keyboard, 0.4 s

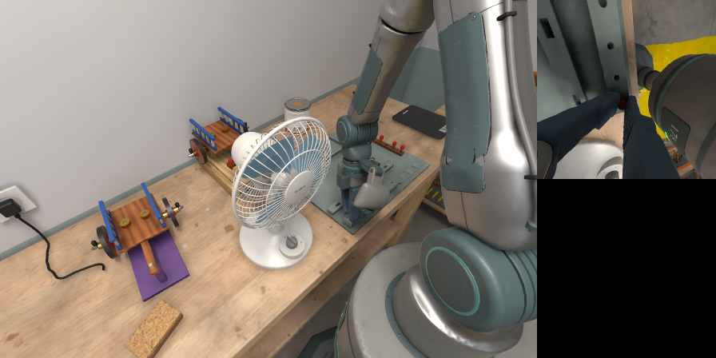R 215 604 459, 8 95 -31, 24 -32 -92, 12. Base. Camera 658, -3 70 71, 100 4 0

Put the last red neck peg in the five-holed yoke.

> r27 x2
